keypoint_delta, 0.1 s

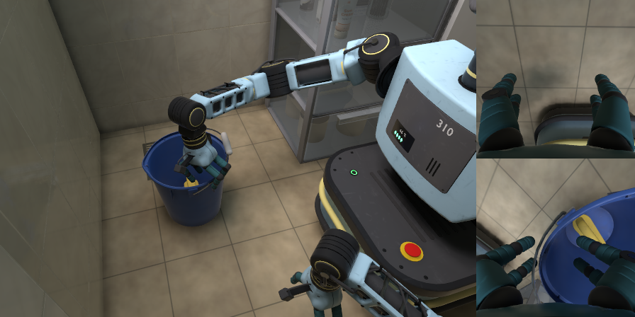R -83 696 602, 15 99 -7, -87 17 46, 54, tips 19 -35 118, 19 35 118, -19 35 117, -19 -36 118. L 167 746 286, 0 100 0, -29 0 96, 112, tips 19 66 131, 19 -66 131, -19 -66 131, -19 66 131. Camera 912, 0 71 70, 100 0 0

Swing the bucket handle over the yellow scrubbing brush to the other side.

R501520496495500499504499496i500500500m500500501r500501500 L500500500
